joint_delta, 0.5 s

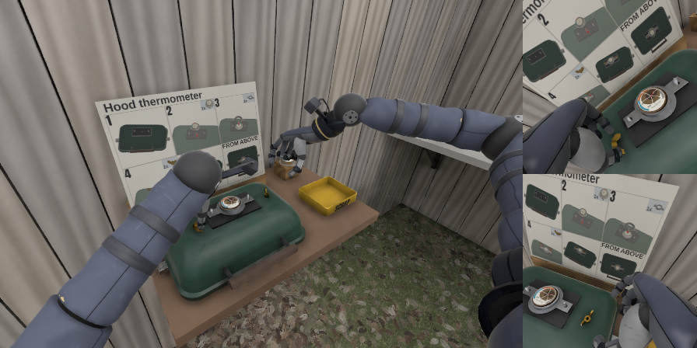R joints 118 71 -110 106 91 -51 54, 567 -286 151, 6 45 -89, 99 -13 0, 44, tips 15 7 119, 15 87 120, 6 44 74, -10 40 66, -22 39 60. L joints 75 10 -63 92 39 -93 55, 591 -44 97, 6 -1 -100, -98 21 -6, 12, tips 14 -27 124, 15 -66 125, 7 -44 74, -10 -40 66, -22 -39 60. Torso joints 619. Camera 181 141 486, 62 -58 -53, -67 -74 2

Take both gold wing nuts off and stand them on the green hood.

R499500499501499502500500t500500500m500500500r500500500l500500500 L523496505494518489499519t500513500i499487501m500500500r500500500l500500500 T502
